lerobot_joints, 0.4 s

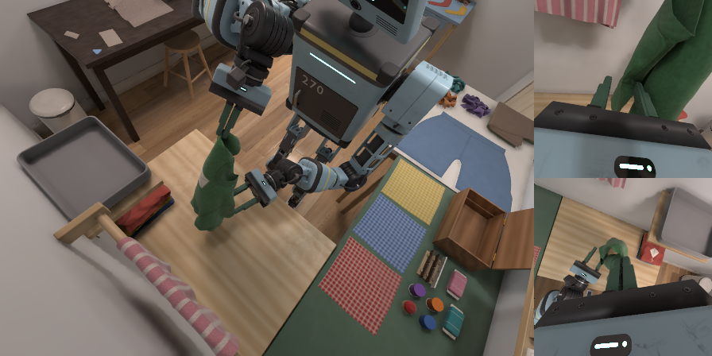R joints 127 13 -81 80 80 -95 32, 560 -29 1285, 53 0 -85, 48 -83 29, 3. L joints 33 4 -33 105 -25 -37 36, 590 38 1032, 97 -25 -4, -25 -97 2, 39. Torso joints 488. Base. Camera 792 220 1709, -43 -21 -87, -65 75 14
{"right_j1.pos": 127.4, "right_j2.pos": 12.8, "right_j3.pos": -81.0, "right_j4.pos": 79.8, "right_j5.pos": 79.9, "right_j6.pos": -94.9, "right_j7.pos": 31.8, "right_grip.pos": 3, "left_j1.pos": 33.2, "left_j2.pos": 4.0, "left_j3.pos": -32.9, "left_j4.pos": 104.8, "left_j5.pos": -25.3, "left_j6.pos": -37.2, "left_j7.pos": 36.0, "left_grip.pos": 36, "t1.pos": 487.8, "forward.pos": 0.0, "left.pos": 0.0, "turn_left.pos": 0.0}

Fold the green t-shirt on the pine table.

{"right_j1.pos": 127.4, "right_j2.pos": 12.8, "right_j3.pos": -81.0, "right_j4.pos": 79.9, "right_j5.pos": 79.9, "right_j6.pos": -94.9, "right_j7.pos": 31.9, "right_grip.pos": 5, "left_j1.pos": 34.6, "left_j2.pos": 3.2, "left_j3.pos": -32.7, "left_j4.pos": 102.5, "left_j5.pos": -25.3, "left_j6.pos": -36.4, "left_j7.pos": 36.1, "left_grip.pos": 31, "t1.pos": 487.8, "forward.pos": 0.0, "left.pos": -0.1, "turn_left.pos": 0.0}
